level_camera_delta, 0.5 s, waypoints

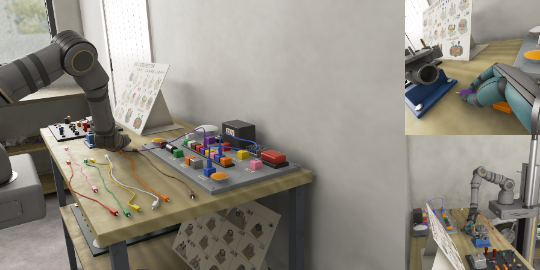R -337 368 1271, -58 50 64, 74 0 67, 0, tips 14 30 105, 13 49 105, 6 37 57. Base. Camera 378, -2 26 96, 100 6 0

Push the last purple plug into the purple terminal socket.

R500500500500500500499t500506498i501494498m500500498 B500500500
